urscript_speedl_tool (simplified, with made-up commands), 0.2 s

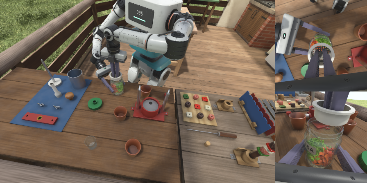R -98 623 598, 65 42 -63, -70 0 -71, 88. L -105 515 594, -1 100 0, 97 1 -25, 11. Base. Camera 670, 4 74 67, 100 -6 0

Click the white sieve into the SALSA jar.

right: speedl(in_tool([0.000, 0.000, 0.000, 0.00, 0.00, 0.00]), a=5)
right: rq_move(107)
left: speedl(in_tool([0.035, 0.001, 0.050, 0.00, 0.00, 0.00]), a=5)
left: rq_move(254)
set_base([0.000, 0.000, 0.00])
